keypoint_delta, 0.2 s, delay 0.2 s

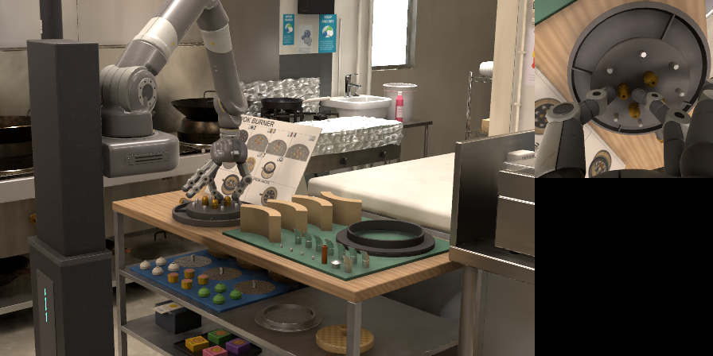R -117 559 2360, -4 100 -1, -98 -4 -21, 23, tips 0 -25 175, 30 119 162, 0 22 178, -30 125 156. Camera 632, 0 21 98, 100 -1 0

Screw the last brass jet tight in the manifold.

R502504504472499498523499485t500506499i500504497m500491498r500496503
